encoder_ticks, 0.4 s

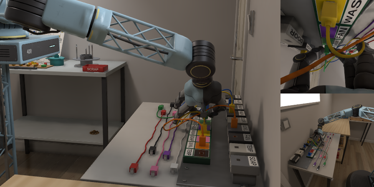R joints 57 87 70 80 143 -58 2, 809 -88 62, 7 68 -73, -100 4 -5, 13, tips 0 -21 176, 30 95 176, 0 16 178, -30 95 176. Torso joints 597. Base. Camera 799 -1277 394, -17 96 -22, 98 17 0
2696,3039,2847,2956,3672,1387,2067,13,0,-21,176,30,95,176,0,16,178,-30,95,176,597,0,0,2048

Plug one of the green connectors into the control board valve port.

2695,3041,2846,2955,3671,1388,2066,0,0,-15,174,30,95,176,0,8,175,-30,95,176,597,0,0,2048
